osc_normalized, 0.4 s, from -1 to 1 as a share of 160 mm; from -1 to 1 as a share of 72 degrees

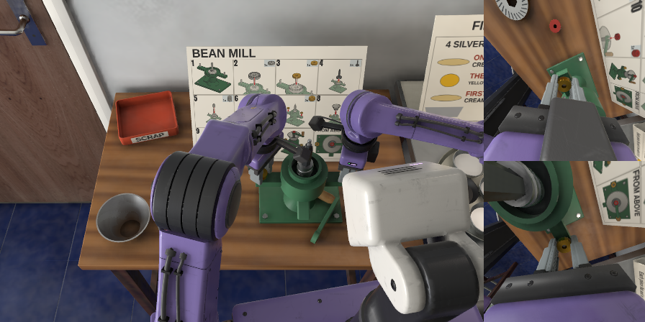R 432 -129 134, 0 0 -100, 91 -42 0, 27. L 465 59 134, 1 0 -100, 69 -72 1, 26. Base. Camera -34 160 979, 54 -6 -84, -16 -99 -3

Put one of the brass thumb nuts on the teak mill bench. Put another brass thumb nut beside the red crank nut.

[-0.003, -0.001, 0.026, 0.000, 0.000, 0.000, 1.00, 0.003, -0.003, 0.028, 0.005, 0.005, 0.003, 1.00, 0.000, 0.000, 0.000]
